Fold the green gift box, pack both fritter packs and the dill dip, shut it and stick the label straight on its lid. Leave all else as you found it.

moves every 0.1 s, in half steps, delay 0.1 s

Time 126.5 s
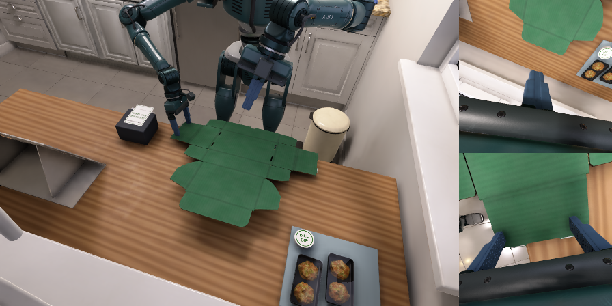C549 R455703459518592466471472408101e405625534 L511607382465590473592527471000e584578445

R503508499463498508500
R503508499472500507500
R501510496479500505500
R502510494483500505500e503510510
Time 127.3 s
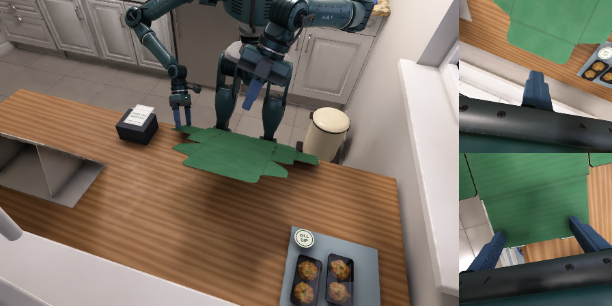C549 R455702461510578438477441422101e406632549 L511607382466590473592527471000e584578445

R503504486485500501500e583598582
R496504488484502503500e590586574
R493504489483504505500e592572564
R493502489483502505500e590560552
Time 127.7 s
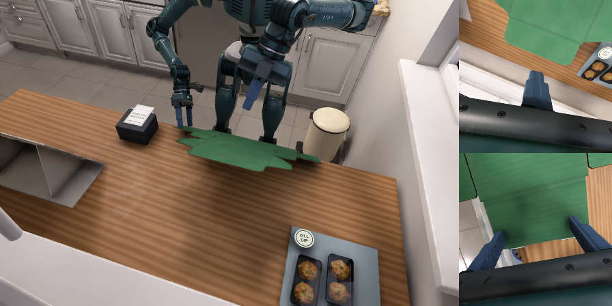C549 R457702461510573432478435427101e420650565 L511607382465590473592527472000e584578445

R491502488483502505500e590552546
R491500488475502506500e615550553
R491498490465504508500e622542556
R489498490464504510500e594524541
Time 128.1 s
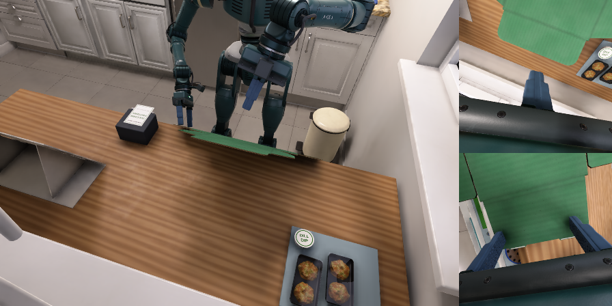C549 R457701462508564424480426436101e439660576 L511607382465590473592527471000e584578445

R490498488471504509500e557512523
Re528506506
R488500485490502503500
R489500483
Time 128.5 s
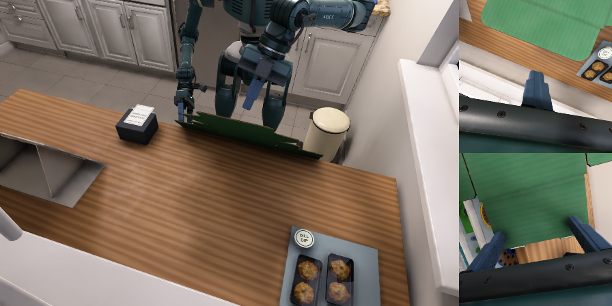C549 R457701463505554416483417446101e452663583 L511607382465590473592527471000e584578445

hold
L498504495
L499518491
L499538487498498499500
L501560481
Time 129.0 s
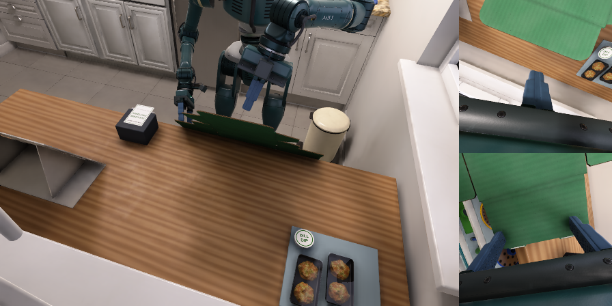C549 R457701463505553416483417447101e452663583 L511608381465590473592527472000e583578445

L498576478
L496582477
L492578480
L498558493
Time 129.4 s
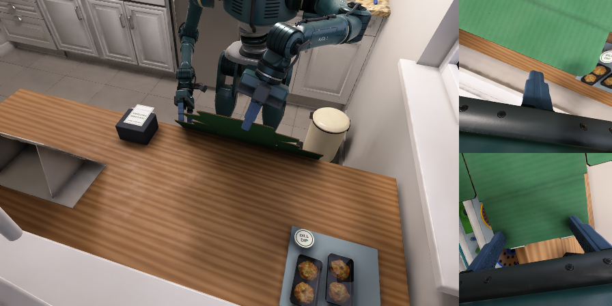C549 R457701463505553416483417447101e452663583 L511623377466590472592526472000e583586444

L503536514501500498500e520506499
L511502538503500497500
L518476562507500494500
L521464576507502492500
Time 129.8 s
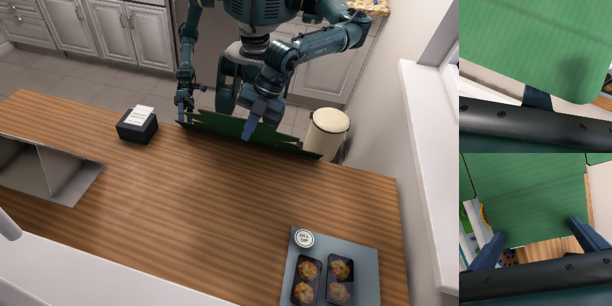C549 R457701463505553416483417447101e452663584 L512630380467590472593525472000e587588444

L520466580507502492500
L520468578508502490500
L522470579508502490500e534470511
L522474579510502491500e532470512
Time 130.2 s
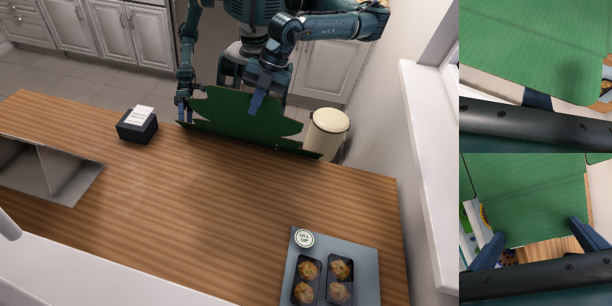C549 R457701463505553415483417447101e452663584 L517622398472593477594521472000e597583445

R489500483497502501500e512508490 L520480578510502491500
R487502483504502500500e519512483 L514490565508502490500
R488504481514502497500 L510500548507502492500
R488506481524504494500 L502510529507502494500
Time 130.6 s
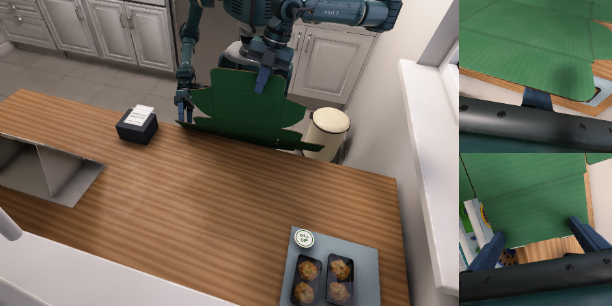C549 R457701463505555417483418445101e454664583 L522618414479596482595516472000e603578448

R487508478531504490500 L496518516506502496500
R488510481534504489500 L495524513506500496500
R488512481534502489500e464506436 L494526515505500493500
R489514483533502491500e465504434 L496528518505502493500
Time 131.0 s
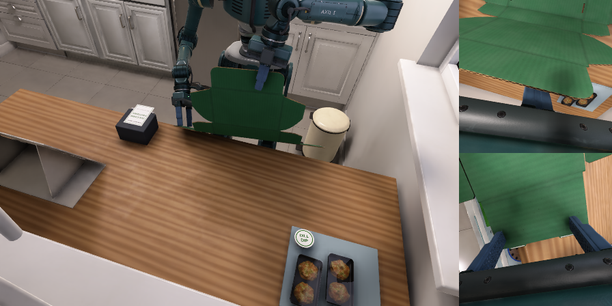C549 R457702461509572431478434428101e451666574 L522621419482597486595514472000e603578448

R488514485535502492500 L496532518505502493500
R488516487535504492500 L498534518507500494500
R490516488535502492500 L497534520507500494500
R489518490535502492500 L498536523505502493500
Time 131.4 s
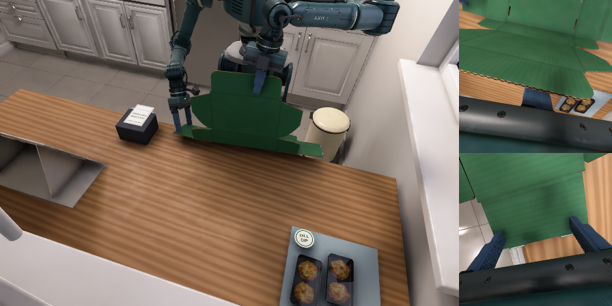C549 R457703460516587453474458413101e445666560 L522627423487599489596510472000e601580447

R490518492535502492500 L498538523505502493500
R489520494535502492500 L498538523505500493500
R491520495535502492500e500494436 L499538527507500494500
R491520497527502495500e499492451 L507538545507500492500
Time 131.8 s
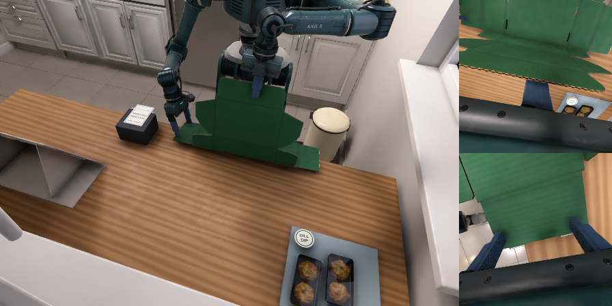C549 R456704459524595478471485405101e442665545 L522635429491599493596506472000e600583446

R490520498520502499500e493490468 L516542568508500490500
R492518499510502502500 L523546587508500490500
L527552601507500492500e516512502
L528562604e516518502
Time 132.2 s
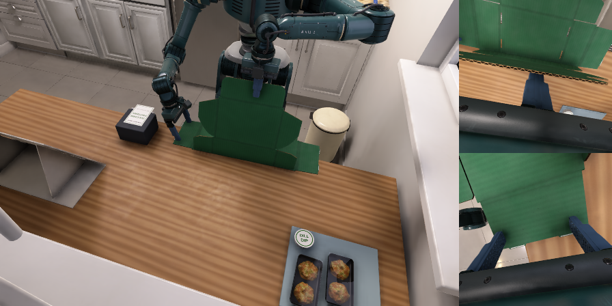C549 R456705459528596493471501404100e441664537 L525643442498600498596501472000e601586446

L527572601e511528500
L524576590e503538499
L519574577e497540497
L515564557e495534496
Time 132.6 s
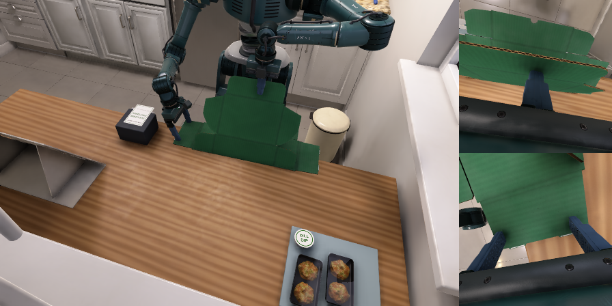C549 R456705459527596492471501404100e441663537 L532658463500600499596500472000e603591446

L506538530502502501500
L494482483
L481424436
L470396397501498498500
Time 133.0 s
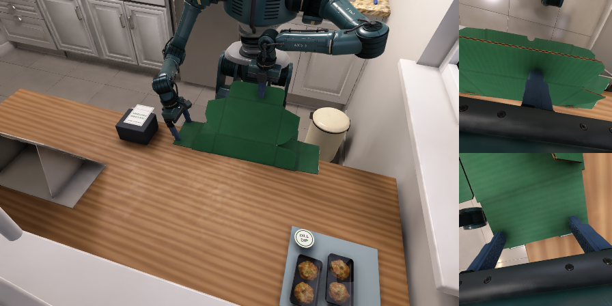C549 R456705459527596493471501404100e441664537 L533664470500600500596500471000e602595446

L463396375
L456408358496500505500
L454424347490500511500e477470498
L454448340482498519500e480484497
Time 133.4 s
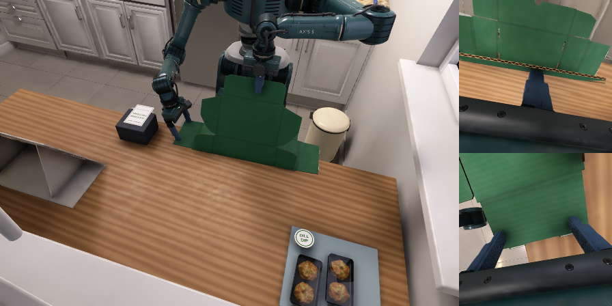C549 R456705459527596492471501404101e441664537 L526643445498600499596501472000e601586446

L450466335478498526500e478498496
L451492333478498526500e469518493
L453508333479498522500e452526491
L455514343482496521500e441526491
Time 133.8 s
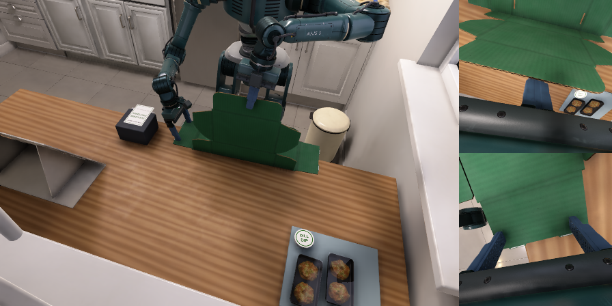C549 R456705459527596493471501404101e441664537 L516635411482597486595514472000e596585445

L458508359482496519500
L468488397486496514500
L480472439491498507500
L490474471494498504500
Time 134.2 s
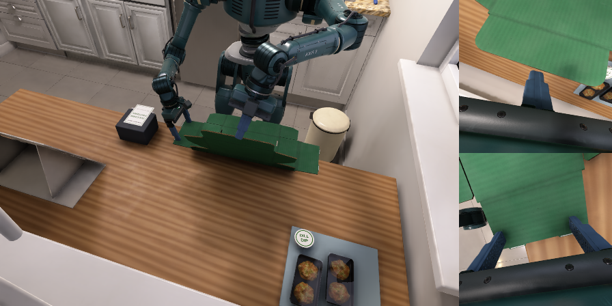C549 R456705459527596493471501404101e441664537 L508635383470592476593524473000e582589443

L496490488
hold
hold
hold
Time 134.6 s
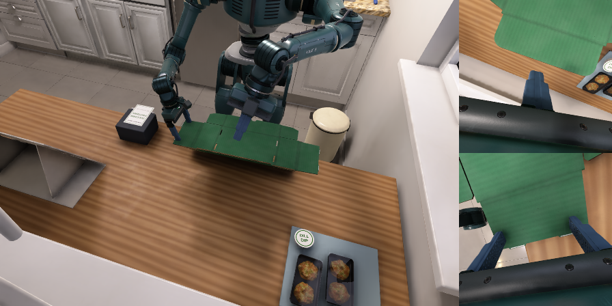C549 R456705459527596492471501404101e441664537 L507631379468591473593525473000e580589444

hold
L497504497
L495504496
hold
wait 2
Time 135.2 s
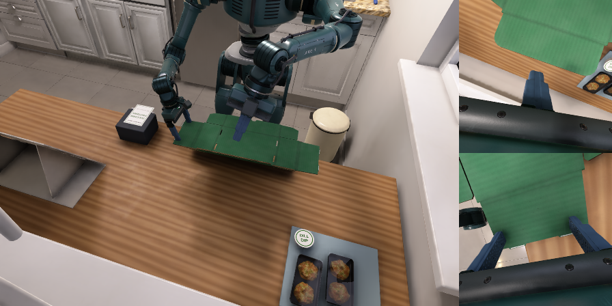C549 R456705459527596492471501404101e441664537 L506631379468591473593525473000e579589444

R496506500501498503500e491492501 L513506522498508495540
R497494501501494503500e483486500 L530512547494518487540
R508476501499488502500e475482493 L552516574491528479540
R520462499497480503500e468478484 L565520596490534475540
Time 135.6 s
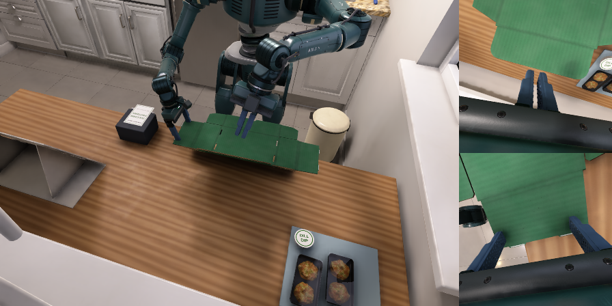C549 R456704459527596494473501404100e439663537 L511633386471592473592518464012e586588444

R537472492495464507500e473476469 L573524608489538472539
R549490482495452509500 L572524605489538472500
R558498476493444512500 L571528607489540472500
R561498478493442512500 L570532607489540472500
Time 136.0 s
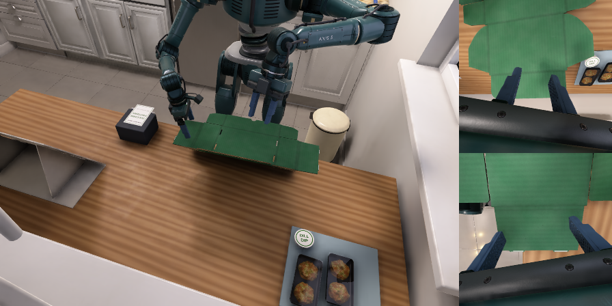C549 R465699456523597497502497400100e435659531 L526638408482594470580496440048e605586447

R561498478493442512500 L561540606489540472500e550498521
R560500475491442512500 L553550600489542472500e541500517
R560502475491442512500e513480447 L543562597488544474500
R561500478491444512500e514476445 L536574594487544478500
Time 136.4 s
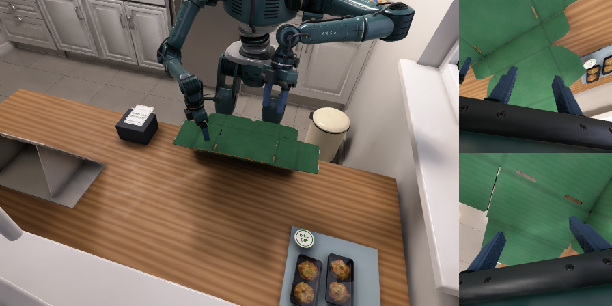C549 R478699451514599500544494411100e439656520 L538647430490593465556476420056e617586451

R560500477493444512500e523480449 L526584591486546480500
R560500477493444512500e534484453 L521590589486546480500
R560500475491442512500e536484456 L517594587486548480500
R560500477491444512500e536484460 L517596587486548480500
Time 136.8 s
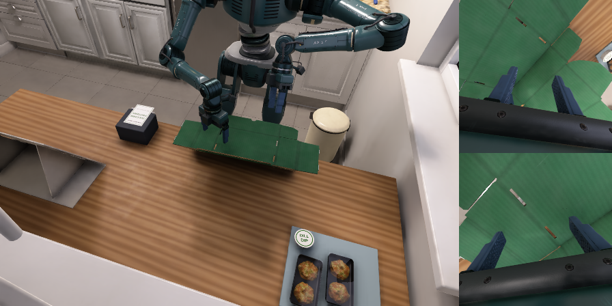C549 R491699446505600499578495437100e444652509 L544666449492590458522461411056e618592451

R553506479494448511500e537486464 L516596585487546483500
R542512484497456508500 L515590576488540485500e471594502
R528522489503470503500 L512590560490532488500e495616524
R514528492507482498500 L510586542493520491500e510608536
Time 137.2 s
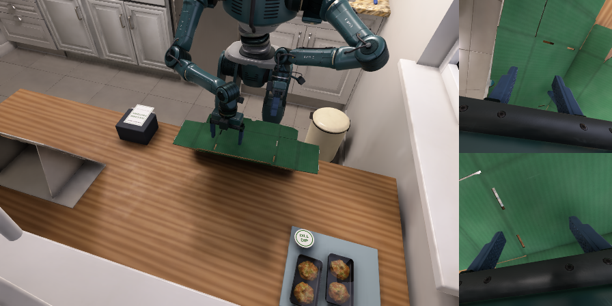C549 R501701442499600496595500469100e451649502 L547686466489588453487452413056e610608449

R506526496507490498500 L506568525496510494500e510574529
R503520499505494498500 L502548511e509544522
R500512500503496499500 L501526503500502500500e508520514
R500506500
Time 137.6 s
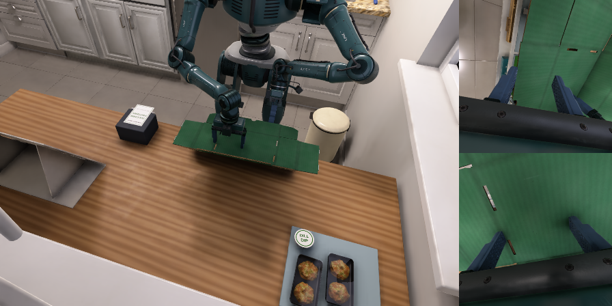C549 R502705442500600501597500476100e455648500 L548699471488587451479450416056e611626455

hold
L498500499
L500502500
L500514500
R500508500 L503526499
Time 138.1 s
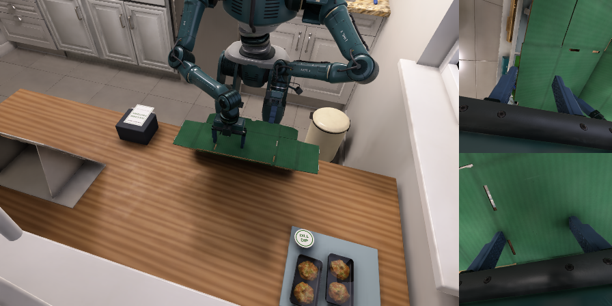C549 R502705442500600501597500476100e455648499 L549699471488587451479450416056e612626456

R500510500 L503534492500498500500e509518512
R500512500 L501532485e515520516
L498512478e514506509
R500514500 L494484475
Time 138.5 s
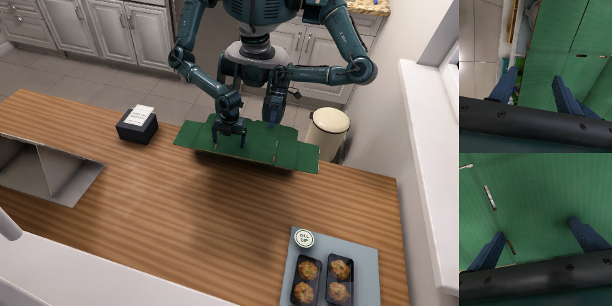C549 R502705442500600501597500476100e455648499 L549706469489587451480450416056e613630458

L494462475
L493448474
L489444466
L485446458
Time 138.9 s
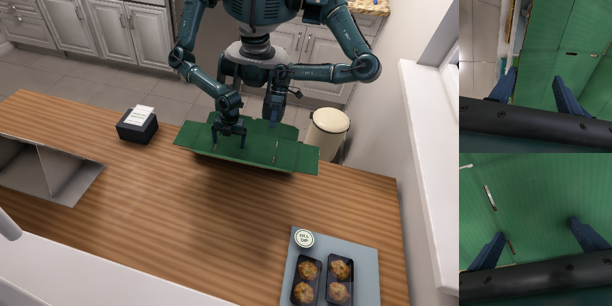C549 R502705441500600500597500476101e455648499 L549700465489587452480451415057e616626457

L484454451
L484462445e505462487
L484474439e500464487
L483488436
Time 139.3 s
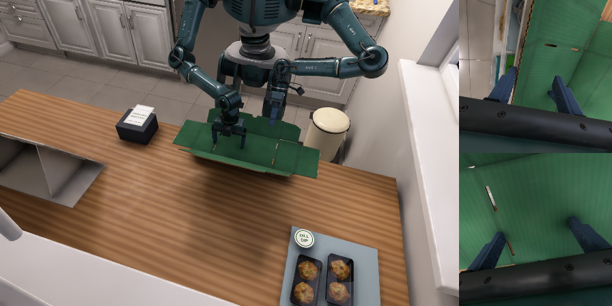C549 R502705441500600500597500476100e455648499 L546690457488587452479451416056e617618455

L485502437
L483512441
L488518453
L489518466500500500478
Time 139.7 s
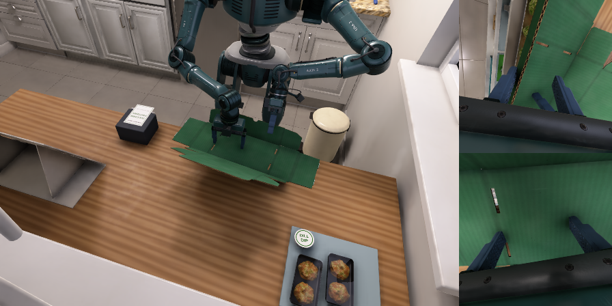C549 R502705441500600500597500476100e455648499 L544690445489587452480451415056e617615454

L494510487509500499500
L498502506520500497500
L501494520530500494500
L505490527537500492477
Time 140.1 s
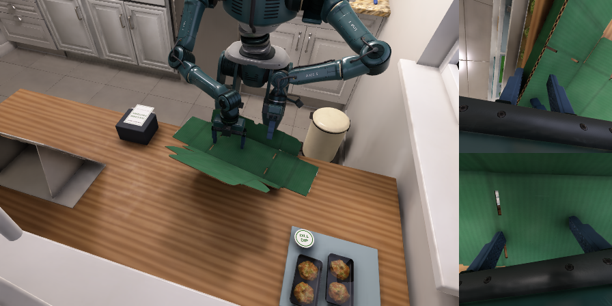C549 R502705441500600500597500476100e455648499 L543693443490591459479458412035e616614453

L508492537542498490500
L510496538543498488474
L506498536538500490500e490484492
R499514504 L508500535530500494500
